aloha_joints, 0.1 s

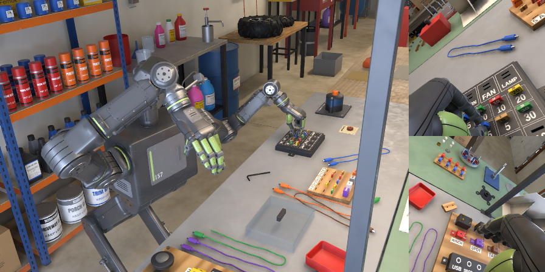R joints 136 37 -84 96 -81 101 -120, 419 -142 1185, 0 0 -100, 100 0 0, 96, tips 15 -12 123, 21 106 124, 4 106 125, -13 107 122, -28 104 102. L joints -34 49 86 111 71 -98 -7, 217 612 909, 6 2 -100, -94 -32 -6, 0, tips 15 -41 124, 16 -55 125, 7 -45 64, -10 -43 57, -21 -41 52. Torso joints 288. Base. Camera 1055 -758 1676, -64 63 -44, 72 69 -5
[-0.595, 0.864, 1.493, 1.944, 1.242, -1.707, -0.121, 0.00, 0.015, -0.041, 0.124, 0.016, -0.055, 0.125, 0.007, -0.045, 0.064, -0.010, -0.043, 0.057, -0.021, -0.041, 0.052, 2.377, 0.654, -1.467, 1.678, -1.421, 1.757, -2.097, 1.00, 0.015, -0.012, 0.123, 0.021, 0.106, 0.124, 0.004, 0.106, 0.125, -0.013, 0.107, 0.122, -0.028, 0.104, 0.102, 0.288, 0.000, 0.000, 0.000]

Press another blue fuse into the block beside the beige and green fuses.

[-0.605, 0.868, 1.479, 1.930, 1.239, -1.718, -0.122, 0.00, 0.020, -0.073, 0.107, 0.023, -0.023, 0.107, 0.007, -0.044, 0.063, -0.010, -0.043, 0.056, -0.021, -0.042, 0.051, 2.377, 0.653, -1.467, 1.677, -1.420, 1.758, -2.096, 1.00, 0.015, -0.012, 0.123, 0.021, 0.106, 0.124, 0.004, 0.106, 0.125, -0.013, 0.107, 0.122, -0.028, 0.104, 0.102, 0.287, 0.000, 0.000, 0.000]
